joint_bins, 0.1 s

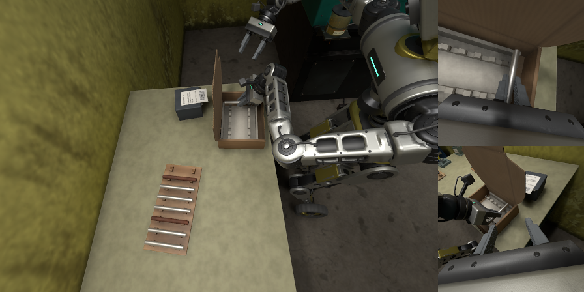R joints 76 82 -76 117 -69 43 -29, 454 -234 181, 46 64 -62, 81 -59 0, 60. L joints 67 3 -83 92 -146 88 90, 475 -89 54, 55 -10 -83, 4 -99 14, 13. Torso joints 385. Base. Camera 462 485 723, 11 -47 -88, -99 -10 -7

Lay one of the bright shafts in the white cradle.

128 128 128 128 128 128 128 139 126 128 127 127 126 126 128 0 128 128 128 128
